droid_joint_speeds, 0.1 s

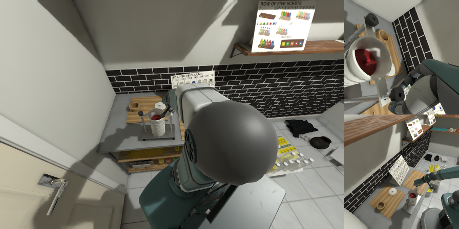R joints 29 -15 143 12 -29, 388 -184 1082, -3 -31 -95, 99 -11 0, 15, tips 15 26 125, 15 67 125, 7 45 62. Torso joints 649. Base. Head -39 49. Camera 0 123 1598, 51 -42 -75, -63 -77 0

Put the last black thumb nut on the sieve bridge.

[0.01, 0.07, 0.02, -0.10, -0.01, 1.00, 0.000, 0.000, 0.000, 0.000, 0.000, 0.000, 0.000, 0.000, 0.000, 0.000, 0.000, 0.000, 0.00, 0.00, 0.00]
